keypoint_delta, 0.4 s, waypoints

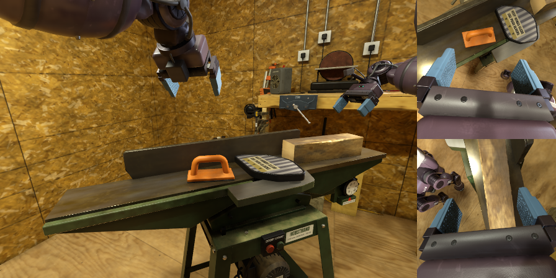R 528 103 730, -66 74 -14, -21 0 98, 94. L -31 -2 448, 21 72 66, 95 0 -30, 94. Camera 290, -1 26 97, 100 4 0

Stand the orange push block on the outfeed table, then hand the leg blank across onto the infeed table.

R504491497500501501500501501 L499500501502500497502500499
